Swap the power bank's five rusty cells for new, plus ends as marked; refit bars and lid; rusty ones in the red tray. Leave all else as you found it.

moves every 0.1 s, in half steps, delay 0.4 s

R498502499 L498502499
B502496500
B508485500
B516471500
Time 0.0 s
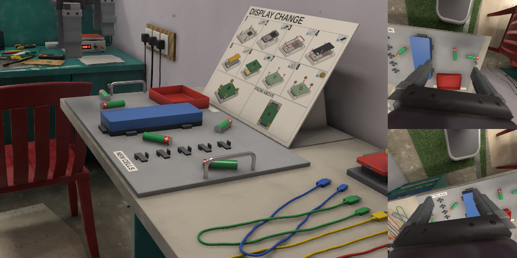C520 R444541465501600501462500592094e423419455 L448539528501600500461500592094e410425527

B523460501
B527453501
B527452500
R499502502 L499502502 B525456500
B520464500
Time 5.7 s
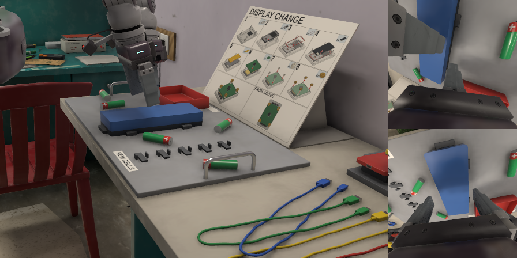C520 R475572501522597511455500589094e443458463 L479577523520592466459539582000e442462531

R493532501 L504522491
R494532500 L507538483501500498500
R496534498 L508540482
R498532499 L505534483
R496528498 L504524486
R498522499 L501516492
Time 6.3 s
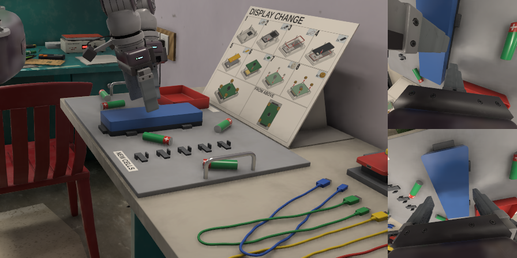C520 R474577502522597511455500589094e444463464 L480580522520592466459539582000e444465531

R499514497 L501508498
R499508497500500500472 L499504497
L500502494
L502502490
L503504488
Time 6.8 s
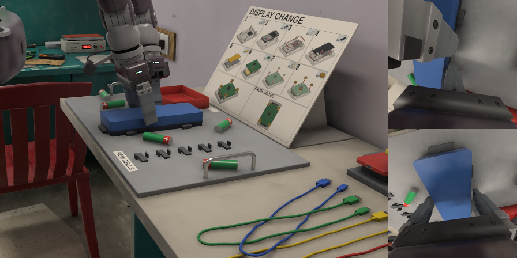C520 R474584502522597511455500589094e445468466 L481587519520592466459539582000e446470529

R498504499 L504508484
L505512483
R498502499 L506516481
R498498499502500501500 L506518481
R498492499 L506518481
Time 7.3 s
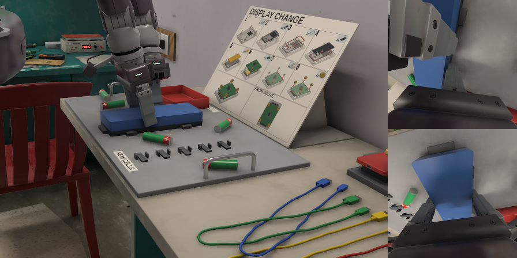C520 R474584502522597511455500589083e445469466 L482587518520592467459539583000e447470528

R498486499504500502500 L507518479
R498482499
R496480498
R502490496502500501500
R502496496
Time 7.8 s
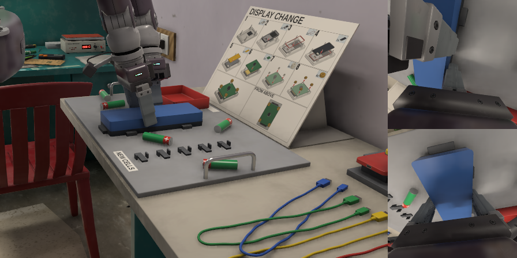C520 R474584502522597511455500589083e445468465 L482587518520592467459539583000e447471528

hold
R502500496
hold
R504500495 L505516483
R508488492502502501500 L502510490
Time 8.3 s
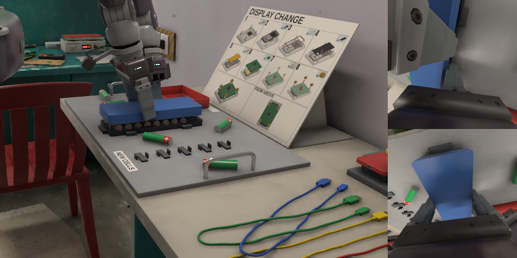C520 R474580502521597512455498589083e445465465 L482587517521592468459538583000e447471528

R515478489501508503500 L496504498
R542482478500526504500 L495498502
R570492467498546506500 L493492506
R596500458498562506500 L490478498504500502500
R612502451498570506500 L487470486510500506500
R618502447497574503500 L480470465522500514500
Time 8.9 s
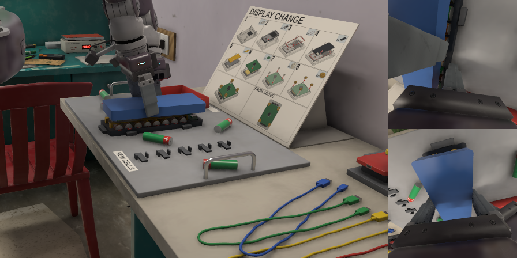C520 R479577500520597511463497593083e447462463 L482587518520592467459538583000e447471529

R618502446497574501500 L472474453533500520516
R618502448496572498500 L472478449535500521500
R615502449495570496500 L475482452531502520500
R614502450494570493500 L480486465524502515500
R611504453493570491500 L485490479516500509500
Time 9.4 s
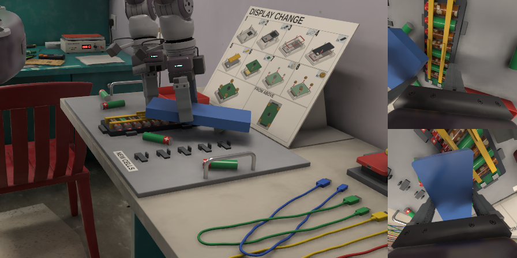C520 R507577488517599497525499597083e464468459 L477580513512597481456522587000e446460519

R590522462493556491500 L491496490509500504500
R559544473495538491500
R532548485498520495500
R510538496
R500524500
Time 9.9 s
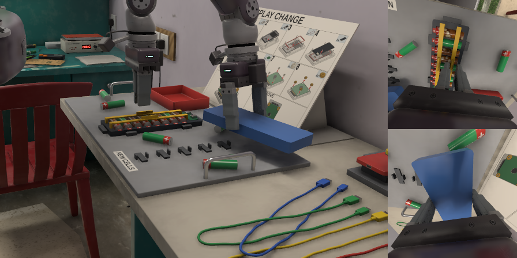C520 R536579476513598483576501566083e479484456 L473576505501600500455501590016e446456505

R497514501
hold
hold
hold
hold
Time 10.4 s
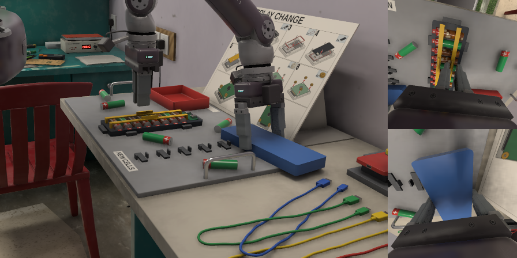C520 R540587474514597481581500559083e482493456 L473576505501600500456500590016e446456504

hold
L497500501
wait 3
R498502499500500500511
hold
R498502499
hold
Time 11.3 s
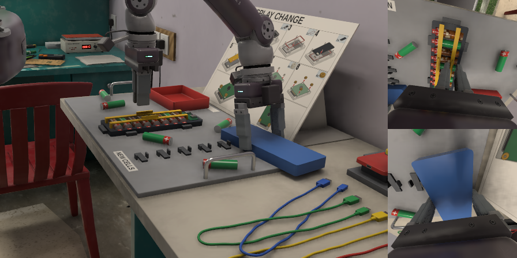C520 R540587474514597481581500559083e482493456 L473576505501600500456500590016e446455505

R496490498 L498506499
R494462500500498500500 L499518497500498500500
R480444500500486504500 L499526497501498503500
R444450500502458512500 L499526497
R406466502502430520460 L498522499500500500500
